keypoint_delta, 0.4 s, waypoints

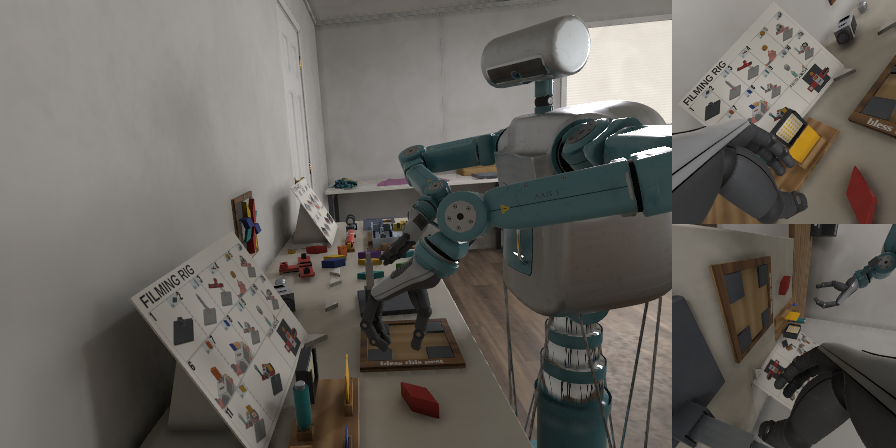R 105 307 1085, -78 61 13, -18 -2 -98, 40, tips 15 19 124, 24 74 126, 7 74 125. L 73 313 624, 1 100 0, 96 -1 -29, 32, tips 15 -24 124, 24 -70 125, 6 -71 125. Base. Camera 454, -2 19 98, 100 8 0

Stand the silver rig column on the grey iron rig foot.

R484465465557533529527533539t500500500i500500500m500500500 L459516586497500484502499517t500502500i500499500m500499500 B500500500
